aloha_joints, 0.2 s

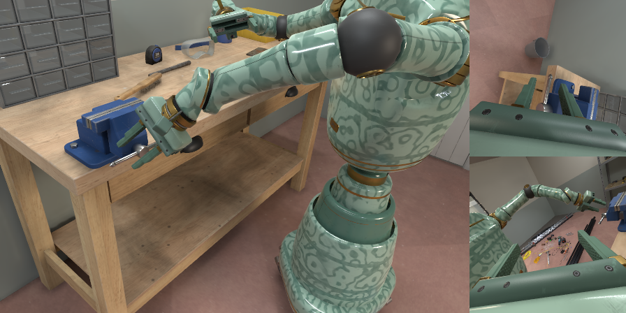R joints 50 56 -35 106 -56 75 -75, 445 -154 1110, -8 99 -7, 96 6 -26, 110. L joints -65 145 48 85 65 -36 -36, 702 248 960, 72 -6 -69, 55 -55 63, 44. Torso joints 300. Camera 593 879 1359, -14 -83 -54, -99 12 7
[-1.126, 2.533, 0.838, 1.478, 1.127, -0.623, -0.627, 0.40, 0.864, 0.986, -0.605, 1.847, -0.976, 1.311, -1.314, 1.00, 0.300]

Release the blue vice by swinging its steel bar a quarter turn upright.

[-1.053, 2.510, 0.836, 1.527, 1.176, -0.655, -0.647, 0.40, 0.905, 1.003, -0.580, 1.884, -0.962, 1.297, -1.254, 1.00, 0.281]
